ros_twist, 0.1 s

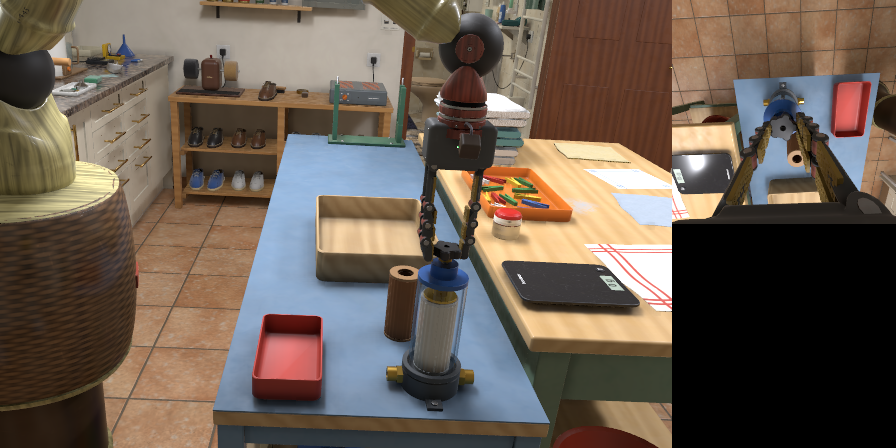R 645 -361 246, 0 -1 -100, -96 28 0, 40. Base. Camera 241 -1096 597, 28 88 -37, 96 -28 5

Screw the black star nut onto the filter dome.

twist: {linear: {x: 0.008, y: 0.002, z: -0.003}, angular: {x: -0.01, y: -0.04, z: -2.05}}
gripper: {position: 0.030}
cmd_vel: {linear: {x: 0.000, y: 0.000}, angular: {z: 0.00}}
